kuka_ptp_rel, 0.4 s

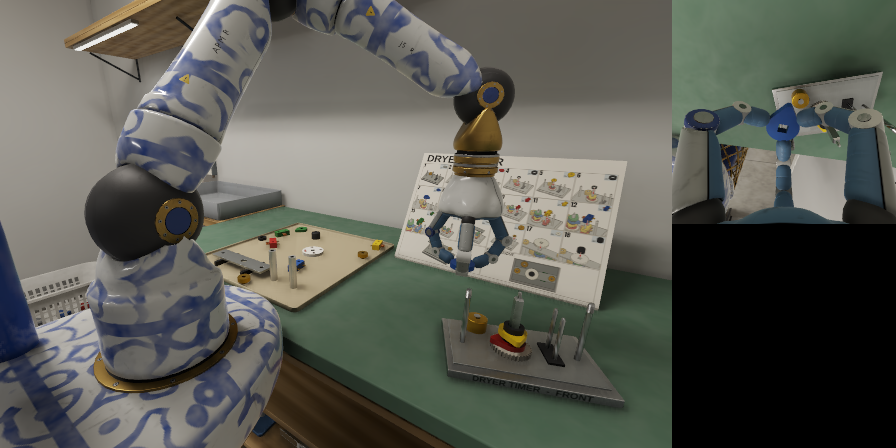R joints -4 30 -57 109 31 57 44, 386 -272 113, 1 0 -100, -34 -94 0, 33, tips 0 -26 132, 21 12 132, -21 12 132. Torso joints 522. Base. Camera -95 -360 320, 79 54 -29, 57 -82 0

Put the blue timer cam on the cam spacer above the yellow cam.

PTP_REL {A1 2.24, A2 5.78, A3 -8.48, A4 -5.88, A5 5.92, A6 7.91, A7 24.81}
GRIP(30.8)
